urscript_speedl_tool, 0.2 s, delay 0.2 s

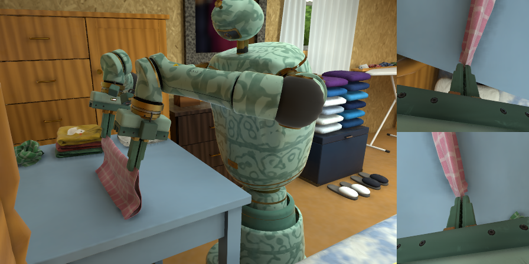R -279 265 841, -18 96 -21, -83 -26 -49, 2. L -149 267 612, -27 96 -6, 84 26 48, 2. Base. Camera 1204, 0 30 95, 100 1 0

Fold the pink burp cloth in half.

speedl(in_tool([-0.002, -0.092, 0.036, -0.12, 0.00, -0.01]), a=5) # right
rq_move(251) # right
speedl(in_tool([-0.004, 0.092, 0.042, 0.12, -0.01, 0.01]), a=5) # left
rq_move(249) # left
set_base([0.000, 0.000, 0.00])
